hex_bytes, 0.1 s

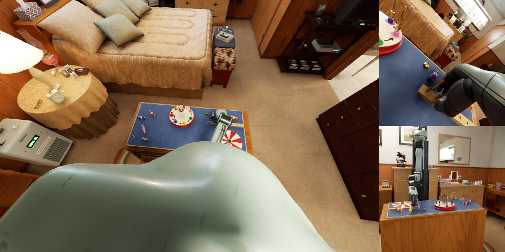R 237 875 523, 13 99 3, 12 -4 99, 22, tips 19 35 149, 31 77 150, 8 77 150, -13 48 80. Base. Head 21 62. Camera 1696, 0 88 48, 100 0 0

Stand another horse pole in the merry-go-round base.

7F87FF80D800800800CE5800800800800800800800800800800800800800800800800800
